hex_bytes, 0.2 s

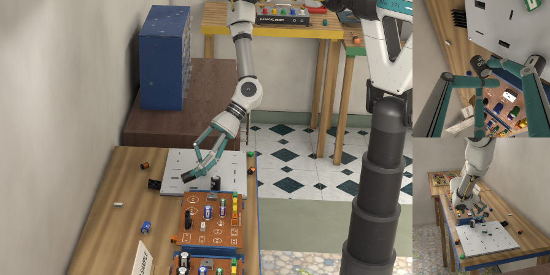R -16 964 1667, -56 69 -45, 81 36 -46, 32, tips 0 30 180, 19 7 204, -18 5 203. Base. Camera 1033, 1 45 89, 100 -2 0

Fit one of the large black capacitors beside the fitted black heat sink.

6CF8C7879748877C21E72800800800800800800800800800800800800
